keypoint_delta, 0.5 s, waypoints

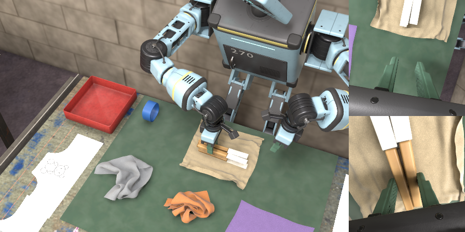R 97 1265 949, 1 100 1, -42 1 -91, 34. L 297 1142 859, -21 97 12, 44 -2 90, 30. Base. Camera 2158, -3 75 66, 100 3 0

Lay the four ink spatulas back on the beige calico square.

R500504500499500496503499504 L500500500 B500500500
